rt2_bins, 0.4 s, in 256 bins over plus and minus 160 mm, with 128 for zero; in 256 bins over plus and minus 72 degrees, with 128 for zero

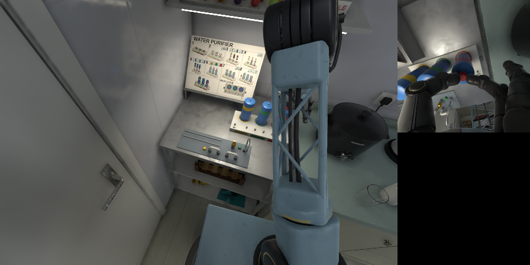R 767 -61 994, 5 -1 -100, -42 -91 -1, 10, tips 0 -19 159, 30 95 176, 0 15 160, -30 101 174. Base. Camera 11 222 1674, 57 15 -81, 25 -97 0

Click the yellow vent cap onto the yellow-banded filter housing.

0 128 128 128 128 128 128 216 128 123 129 128 140 121 128 134 128 128 139 121 128 128 128
